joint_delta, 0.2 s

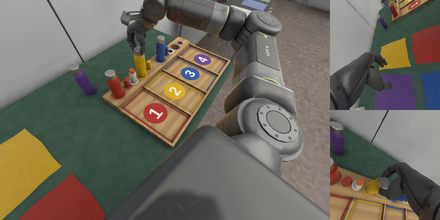R joints 100 67 -86 104 72 -68 38, 535 -331 981, 0 0 -100, 100 3 0, 31, tips 15 23 124, 24 68 125, 7 70 125, -10 43 56, -22 42 51. L joints 96 99 -76 98 121 -82 -52, 348 482 1004, 0 0 -100, -60 80 0, 56, tips 14 -11 124, 24 -82 125, 7 -83 125, -10 -41 66, -22 -39 59. Torso joints 243. Base. Head -43 54. Camera 85 -49 1317, 35 -40 -85, -68 -73 6

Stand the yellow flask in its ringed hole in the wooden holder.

R501501501501501499500485t502525492i498486496m499486495r500500499l500500500 L500500501500500500500501t500500500i500500500m500500500r500501501l500501500
